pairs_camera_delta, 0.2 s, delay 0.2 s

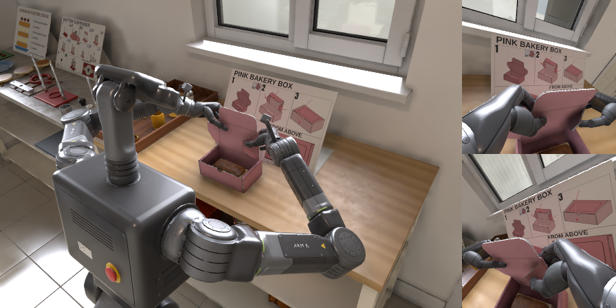R 70 -47 1204, -68 13 72, 58 -51 64, 22, tips 14 24 124, 21 61 125, 4 61 125, -12 63 122, -28 59 109. L -16 -95 1258, 67 74 0, -59 52 -62, 0, tips 16 -38 124, 22 -50 125, 4 -50 125, -13 -49 122, -28 -49 109. Base. Camera 826, -6 -80 -60

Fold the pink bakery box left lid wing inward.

R: position x=+0 y=+0 z=+3 rotation rx=+3.0 ry=-2.4 rz=+3.2 grip=-5 thumb thumb_x=+2 thumb_y=+6 thumb_z=-1 index index_x=+0 index_y=-3 index_z=-1 middle middle_x=+0 middle_y=-1 middle_z=-1 ring ring_x=+0 ring_y=+0 ring_z=+0 little little_x=+1 little_y=-2 little_z=+0 | L: position x=+0 y=+8 z=+4 rotation rx=-0.3 ry=-0.6 rz=+0.6 thumb thumb_x=-2 thumb_y=-27 thumb_z=-12 index index_x=-3 index_y=+17 index_z=-8 middle middle_x=+0 middle_y=+3 middle_z=-1 ring ring_x=+2 ring_y=+8 ring_z=-5 little little_x=+0 little_y=+1 little_z=+0 | base forward=+0 left=+0 turn_left=+0.0
